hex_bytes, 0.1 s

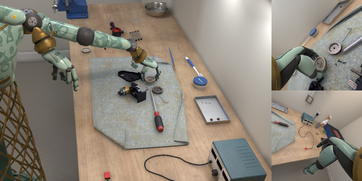R -183 621 832, -1 100 3, 82 2 -57, 51, tips 13 -5 104, 13 82 105, 5 36 63. L 112 884 1243, 0 100 0, -96 0 -27, 42, tips 13 -12 104, 20 -67 105, 5 -66 105. Camera 912, 3 61 79, 100 -5 0

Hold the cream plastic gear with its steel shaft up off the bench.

82681480A87C88A8438FC80183A7AE7FD7AD79E80080080081B854721804820817AA8800800800800800800800800800
